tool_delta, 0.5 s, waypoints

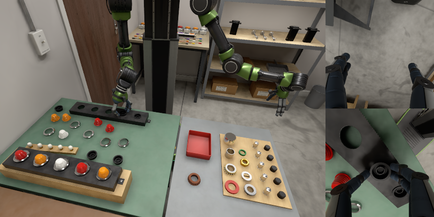R -220 714 803, 0 100 0, 71 -1 70, 44, tips 0 -31 146, 12 31 147, -12 31 147. L 726 702 877, 0 100 0, -1 0 100, 126, tips 0 75 145, 12 -74 147, -12 -74 147. Camera 761, 2 65 76, 100 -3 0

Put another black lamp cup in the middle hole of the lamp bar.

R462468475500500500522t500488500i500511500m500511500 L500500500
